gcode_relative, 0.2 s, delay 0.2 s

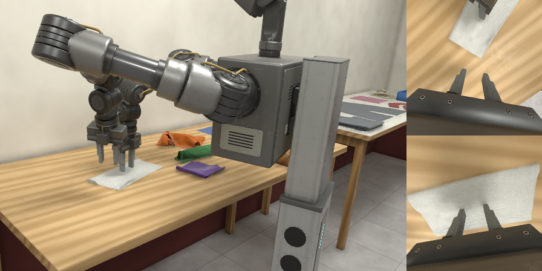R 535 28 830, 0 0 -100, 0 -100 0, 41. L 469 202 922, 10 -18 -98, -94 -34 -4, 37. Base. Camera -280 1061 1346, 42 -86 -28, -89 -46 7

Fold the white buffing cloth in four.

T1 G91 G1 X-0.1 Y-0.1 Z-3.0
